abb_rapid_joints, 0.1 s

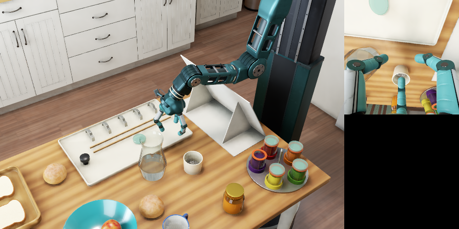R joints 18 6 97 -9 -65 -165, 455 -139 141, -1 1 -100, -85 53 1, 65, tips 0 -41 152, 35 20 152, -36 21 152. Torso joints 798. Base. Camera 1231 662 1155, -53 -55 -65, -72 69 0
MoveAbsJ [18.1,6.1,97.2,-9.4,-65.0,-165.2], vmax, fine, tool0;
g_MoveTo 65.2;
Set_thumb [0.0,-40.9,152.2];
Set_index [35.2,20.3,152.1];
Set_middle [-35.6,20.6,152.1];
Set_torso [797.8];
Set_base [0.0,0.0,0.0];

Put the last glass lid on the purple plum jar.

MoveAbsJ [23.7,12.1,87.5,-8.4,-60.5,-166.8], vmax, fine, tool0;
g_MoveTo 65.5;
Set_thumb [0.0,-41.1,152.2];
Set_index [34.9,20.3,152.0];
Set_middle [-35.7,20.7,152.0];
